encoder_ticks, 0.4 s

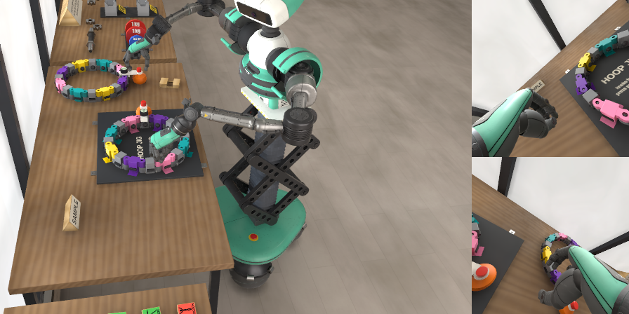R joints 104 91 -96 127 57 -73 65, 453 -372 179, 0 0 -100, 91 -41 0, 50, tips 15 14 124, 24 79 125, 6 80 125, -10 40 66, -21 39 60. L joints 92 62 -88 105 70 -55 29, 563 218 151, 1 1 -100, -95 32 0, 0, tips 16 -45 123, 24 -54 126, 5 -49 125, -10 -41 60, -22 -40 55. Torso joints 248. Base. Camera 1001 1449 1187, -40 -68 -62, -89 45 8
3232,3084,956,3498,2701,1213,2791,50,15,14,124,24,79,125,6,80,125,-10,40,66,-21,39,60,3096,2756,1049,3241,2840,1419,2382,0,16,-45,123,24,-54,126,5,-49,125,-10,-41,60,-22,-40,55,248,0,0,2048

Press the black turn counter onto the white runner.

3218,3040,955,3502,2689,1201,2828,54,15,12,124,24,81,125,6,82,125,-10,40,66,-21,39,60,3096,2755,1049,3240,2840,1420,2381,0,15,-44,122,23,-52,125,4,-49,125,-10,-41,60,-21,-41,54,248,0,0,2048
